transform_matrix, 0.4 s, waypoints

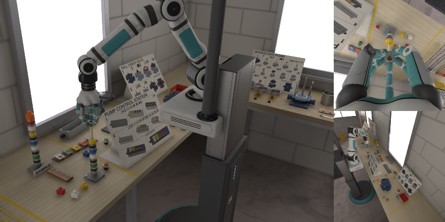R 388 408 1083, 0 0 -100, 52 85 0, 24, tips 0 -20 146, 21 -7 146, 13 17 146, -11 16 146, -19 -6 146. Base. Camera -506 1332 1744, 44 -79 -43, -86 -51 4
matrix: -0.852 0.524 0.004 0.388 0.524 0.852 0.003 0.408 -0.002 0.004 -1.000 1.083; gripper: 0.024; thumb: 0.000 -0.020 0.146; index: 0.021 -0.007 0.146; middle: 0.013 0.017 0.146; ring: -0.011 0.016 0.146; little: -0.019 -0.006 0.146
base: 0.000 0.000 0.000

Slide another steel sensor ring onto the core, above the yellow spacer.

matrix: -0.852 0.524 0.004 0.388 0.524 0.852 0.003 0.408 -0.002 0.005 -1.000 1.076; gripper: 0.009; thumb: 0.000 -0.005 0.137; index: 0.000 -0.004 0.134; middle: -0.002 0.001 0.135; ring: 0.003 0.002 0.135; little: 0.003 -0.002 0.133
